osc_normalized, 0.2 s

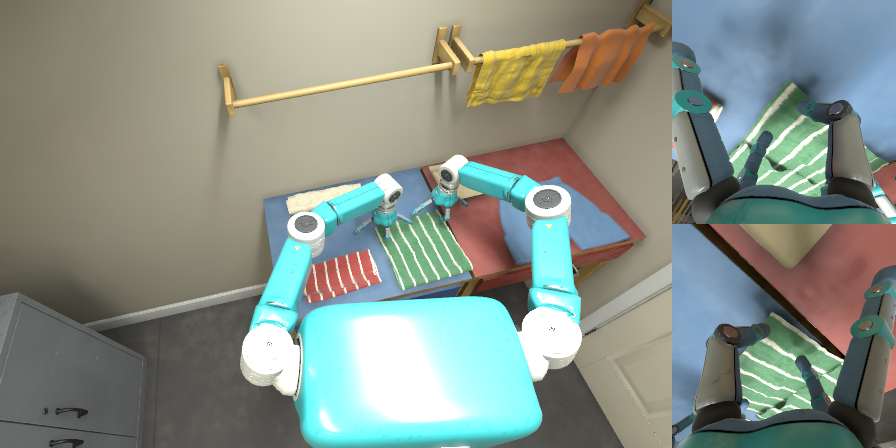R 576 -228 843, 1 2 -100, -99 -14 -1, 44, tips 0 -29 123, 97 0 108, 0 29 123, -96 0 108. L 520 -28 838, -1 -1 -100, 99 15 -1, 43, tips 0 28 123, 96 0 108, 0 -28 123, -96 0 109. Base. Camera -137 114 1868, 56 1 -83, -5 -100 -5

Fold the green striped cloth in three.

[-0.001, -0.003, -0.004, 0.000, 0.000, 0.000, 0.30, 0.000, 0.000, 0.000, 0.000, 0.000, 0.000, 0.000, 0.000, 0.000, 0.000, 0.000, 0.000, 0.002, 0.001, -0.003, 0.002, -0.007, -0.005, 0.32, 0.000, 0.000, 0.000, 0.000, 0.000, 0.000, 0.000, 0.000, 0.000, 0.000, 0.000, 0.000, 0.000, 0.000, 0.000]
